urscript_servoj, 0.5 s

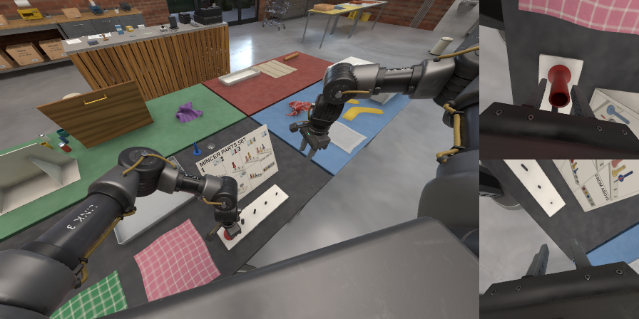R joints 110 52 -120 110 -73 7 56, 479 -387 311, 0 0 -100, 100 0 0, 42. L joints 72 -10 -121 94 -64 -19 124, 333 -28 74, 0 0 -100, 94 34 0, 47. Torso joints 905. Base. Head -14 50. Camera 124 -19 796, 62 -16 -77, -25 -97 0
servoj([1.9167, 0.9070, -2.0952, 1.9152, -1.2692, 0.1143, 0.9721]) # right
rq_move(158) # right
servoj([1.2591, -0.1784, -2.1032, 1.6406, -1.1143, -0.3339, 2.1710]) # left
rq_move(145) # left
set_torso([0.905])
set_base([0.000, 0.000, 0.0000])
set_head([-0.2492, 0.8805])

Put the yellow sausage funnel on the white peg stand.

servoj([1.9083, 0.8928, -2.1071, 1.7886, -1.2648, 0.1456, 0.8635]) # right
servoj([1.3353, -0.1672, -2.0605, 1.7392, -1.1608, -0.2986, 2.2484]) # left
set_base([0.000, 0.000, 0.0001])
set_head([-0.2493, 0.8818])
